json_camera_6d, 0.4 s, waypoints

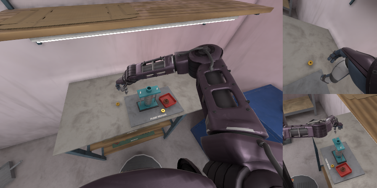R -117 -22 594, 1 62 78, -80 -47 38, 47, tips 13 10 104, 20 69 105, 6 69 105, -8 34 55, -18 33 50. Base. Head -7 52. Camera 1525, 0 -62 -78
{"arm": {"position": [-0.117, -0.022, 0.594], "rotation": [-0.602, 0.627, -0.494, -0.798, -0.469, 0.378], "gripper": 0.047, "thumb": [0.013, 0.010, 0.104], "index": [0.020, 0.069, 0.105], "middle": [0.006, 0.069, 0.105], "ring": [-0.008, 0.034, 0.055], "little": [-0.018, 0.033, 0.050]}, "base": [0.000, 0.000, 0.000], "head": [-0.122, 0.901]}

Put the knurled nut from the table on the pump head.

{"arm": {"position": [-0.177, 0.009, 0.633], "rotation": [-0.396, 0.724, -0.565, -0.918, -0.311, 0.246], "gripper": 0.047, "thumb": [0.013, 0.010, 0.105], "index": [0.020, 0.070, 0.105], "middle": [0.006, 0.069, 0.105], "ring": [-0.008, 0.034, 0.056], "little": [-0.018, 0.033, 0.050]}, "base": [0.000, 0.000, 0.000], "head": [-0.115, 0.902]}
